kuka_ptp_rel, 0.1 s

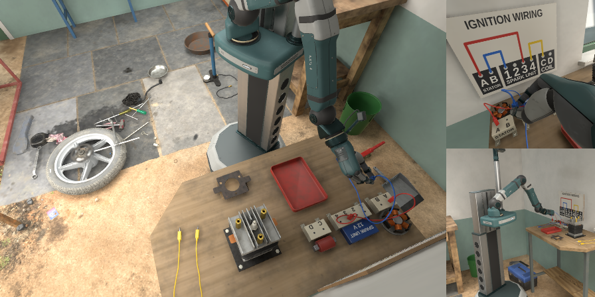R joints -73 51 104 -38 65, 226 662 950, -34 73 -58, 90 44 3, 0, tips 17 36 124, 16 56 126, 7 45 63. Torso joints 695. Base. Camera 760 624 1631, -38 -43 -82, -71 71 -5

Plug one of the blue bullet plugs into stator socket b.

PTP_REL {A1 -0.46, A2 2.93, A3 -4.06, A4 1.03, A5 0.02}
